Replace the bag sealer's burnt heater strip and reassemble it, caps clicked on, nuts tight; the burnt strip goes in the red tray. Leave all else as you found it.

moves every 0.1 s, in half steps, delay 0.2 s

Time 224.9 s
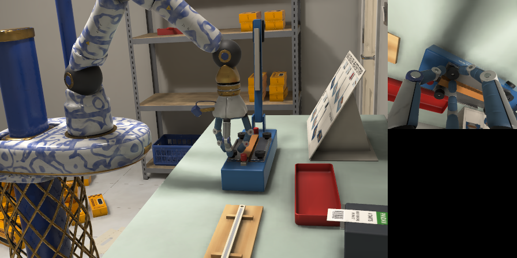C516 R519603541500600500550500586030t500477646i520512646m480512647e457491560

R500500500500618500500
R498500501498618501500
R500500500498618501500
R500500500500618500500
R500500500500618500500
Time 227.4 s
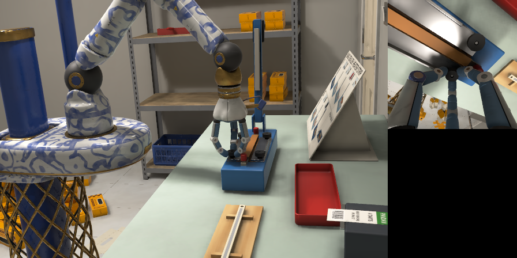C516 R519604541500600500487500401020t500481646i515510646m484509646e467492578

R500498500502382499500
R497498499502382499500
R497498499502382499500
R499498498500382500500
R499498498500382500500
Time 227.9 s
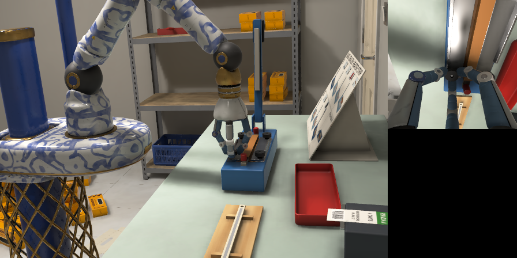C516 R519605541500600500589500455020t500481646i515510646m484509646e462491569

R499498498500382500500
R499498498500382500500i487489492m515491492
R499498498500382500500
R499498498502382499500
R499498498502384499500
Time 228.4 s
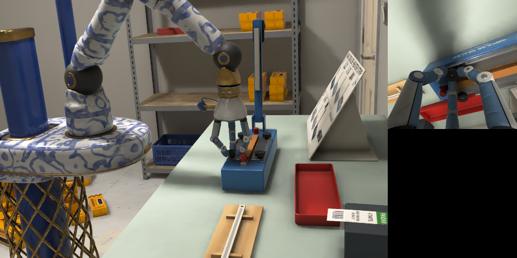C516 R519604541500600500586500551020t500481646i515510646m485509646e459491563

R499498498500384500500
R499498498500382500500
R501498497500382500500
R501498497500382500500
R501498497500390500500t500509496i490491494m511492494
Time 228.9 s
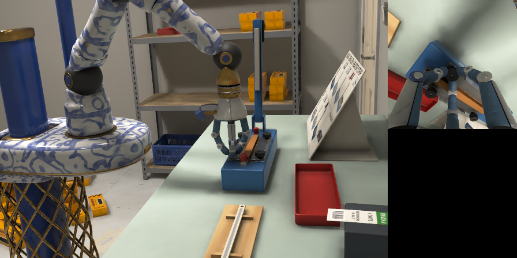C516 R519604541499600500481499598020t500482646i515509646m485510646e455493553

R501498497502430499500t500503499i496497498m504497498
R501496497501482497500t500499500i501500500m499500500
R502494499499544498500t500498500i501500500m499500500
R500494500498594501500t500498500i502500500m499500500
R500494500501616502500t500497500i502501500m499500499
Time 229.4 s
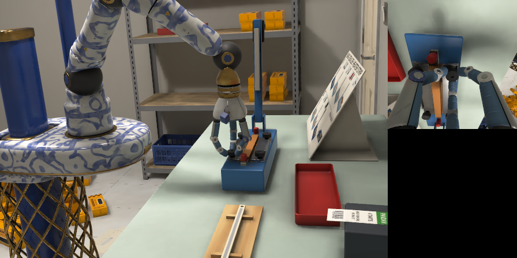C516 R519604541500600500429500571024t500481646i516511647m483511647e453494549

R500496500500618500500
R500498500500618500500t500499500
R501498502500620500500
R500500500499618503500i502501500m498500500
R500500500499618503500t500499500
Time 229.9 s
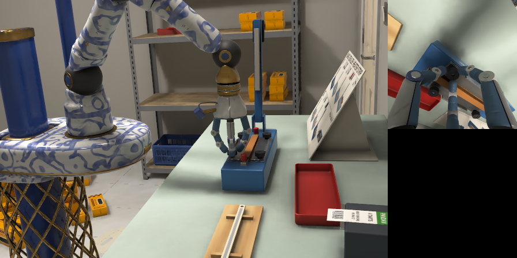C516 R519603541500600500519500598028t500478646i518511647m481512646e456492557

R500500500500618500500
R500498500500618500500
R500498500500618500500
R500500500498616501500t500499501
R498500501498618501500
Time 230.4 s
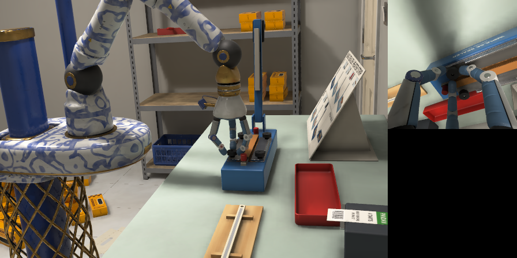C516 R519603541500600500599500515031t500477646i520512647m480512646e460490566

R500500500500618500500
R500500500500618500500
R500500500500618500500
R500500500500618500500
R500500500498616501500
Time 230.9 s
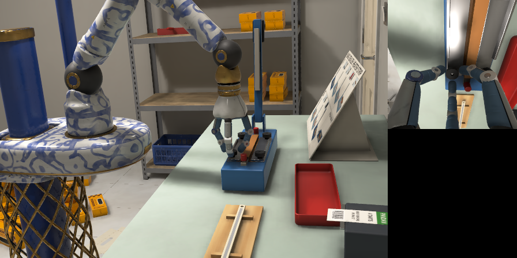C516 R519603541500600500565500424032t500476647i520512647m480512646e464490573

R500500500498616501500
R498500501500618500500
R498502501500618500500e511506521
R500504500498618501500t500504500i498498500m502499500
R499506498498618501500t500506500i496497500m504498500
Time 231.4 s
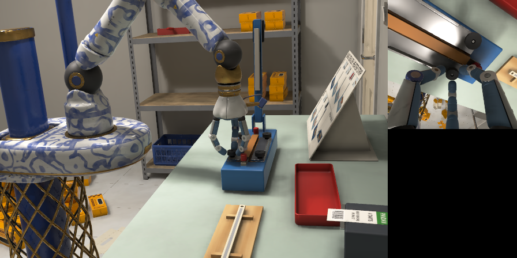C516 R519603541500600501450500413032t500476647i520512647m480512646e468492581

R500506500500608500500t500506500i496497500
R500502500500568500500t500501500i495497500m504498500
Ri499500500m504497500
R500500500500504500500t500505498i495498498m504497498
Rt500511496i489494494m510494495
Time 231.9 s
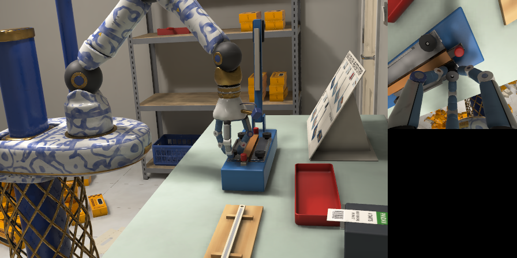C516 R519604541500600501402500480024t500481647i517509647m483511647e471494586

Rt500512495i487493493m511493493
R500500500500490500500t500510496m511493494
R498500501500450500500i488494494
R498498501500406500500
R498498501500386500500i488493494m512493494
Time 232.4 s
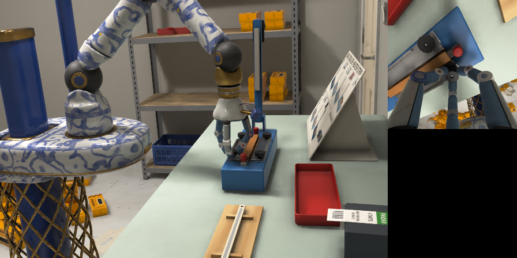C516 R519604541500600501402500480021t500482647i516509646m484510646e471494586

R499500498500382500500t500512495i486492493m513492493
R497500499502382499500t500513494i484491492m515491492
R497498499502382499500i484491491m516491491
R497498499500380500500
R499500498500382500500
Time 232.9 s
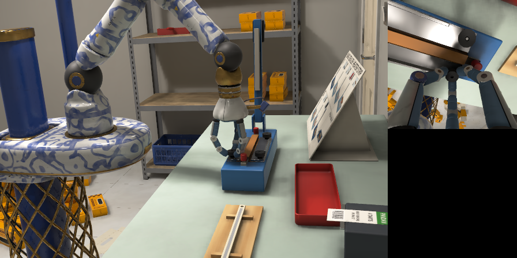C516 R519604541500600500476500403020t500482647i516509646m484509646e467491577

R499500498502382499500
R499498498502382499500
R499498498500382500500
R499498498500384500500
R499498498500382500500
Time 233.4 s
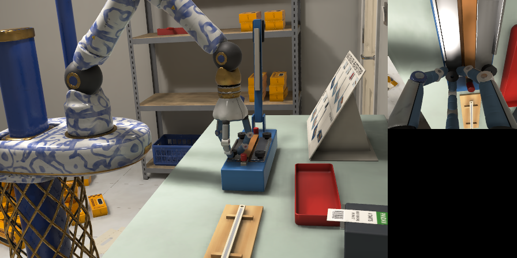C516 R519604541500600500570500428020t500482647i516508646m484509646e463491571

R499500498502382499500
R501500497502382499500
R501498497500382500500
R501498497500382500500
R501498497500382500500t500514493i483493491m515492492
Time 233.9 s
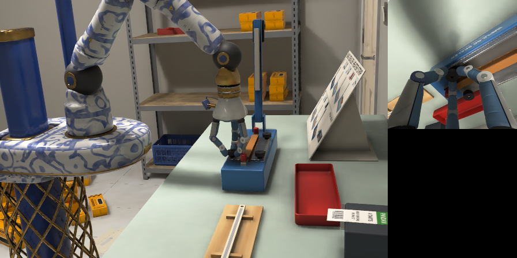C516 R519604541500600500591500541020t500482647i516508646m484510646e459491562

R501498497502382499500
R502498499502382499500
R502498499501384497500
R502498499499382498500
R502498499500382500500
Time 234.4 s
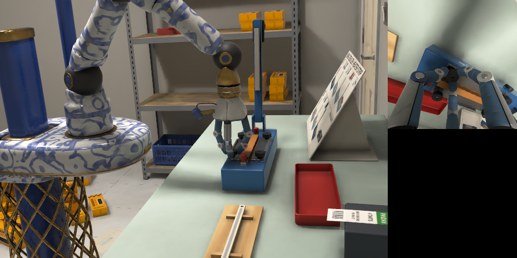C516 R519604541499600501503499600020t500483646i515510646m484510646e455493554

R503498501500390500500t500509496i488493494m512493494
R501496502502430499500t500503499i496497498m504498498
R501496502502480499500t500499500i501500500m499500500
R500494500500544500500t500499500i501501500m499501500
R500492500498594501500t500498500i501501500m499501500
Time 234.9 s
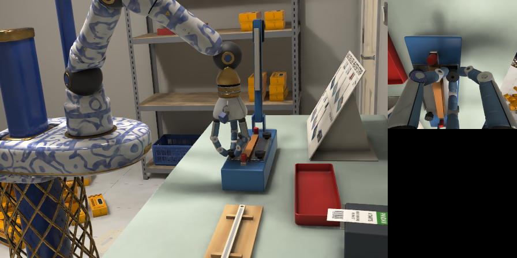C516 R519604541499600500426499567022t500482647i516510647m483511646e453495548

R498494501498616501500t500498500i501501500m498501500
R500496500500618500500t500497499i502501499m497501499
R500498500500618500500t500497499m499500499
R500498500500618500500t500498500
R500500500500618500500m500500501
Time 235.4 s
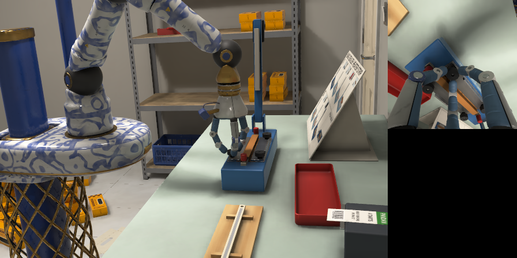C516 R519603541500600500508500600028t500479646i519512646m480513646e456492556

R500500500501618502500t500499501i501500501
R498500501501618502500t500499500
R500500500498618501500m500499500
R500500500498618501500
R500500500500618500500
